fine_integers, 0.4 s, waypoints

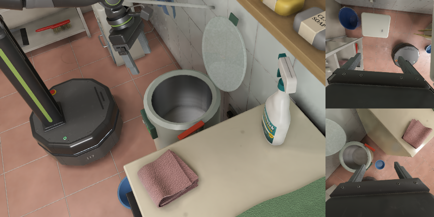R 362 -655 1057, 13 -24 -96, -66 -74 10, 85. L 395 563 1070, 0 0 -100, 0 -100 0, 110. Camera 239 -1318 1696, 14 59 -80, 91 -39 -13
36156,-65495,105688,27578,-10281,3122,8500,39473,56287,107009,-31415,-10,19,11000

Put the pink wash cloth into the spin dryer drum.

33806,-78855,108141,23263,-15725,4938,8500,39470,56267,107016,-31414,-10,2,11000
